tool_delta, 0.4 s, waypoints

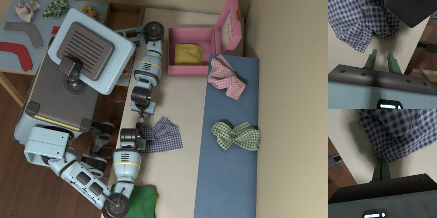R -146 1596 558, 7 100 4, 99 -6 -14, 2. L -104 1539 719, 4 100 0, -97 3 24, 32. Base. Camera 2399, -1 90 44, 100 1 0

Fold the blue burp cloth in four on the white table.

R500492504500500500517 L499470477499499517500
